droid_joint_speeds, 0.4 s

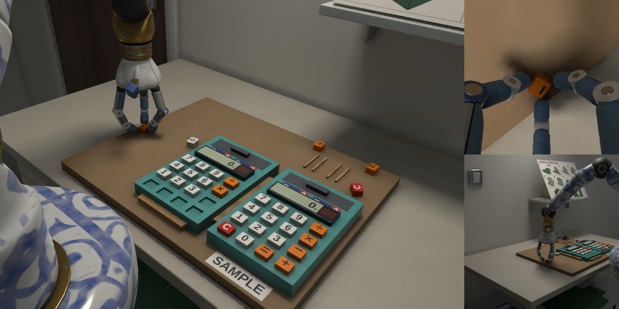R joints -38 45 -6 94 6 42 -75, 478 277 838, 0 -1 -100, -24 97 -1, 29, tips 0 -22 147, 20 12 147, -19 11 146. Torso joints 534. Base. Camera 17 -328 1252, 66 51 -55, 64 -77 5

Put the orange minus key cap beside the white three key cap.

[0.00, 0.00, 0.00, 0.01, 0.00, -0.01, 0.01, 0.87, 0.000, 0.013, 0.000, -0.014, -0.007, -0.002, 0.008, -0.007, 0.000, 0.000, 0.000, 0.000, 0.000]
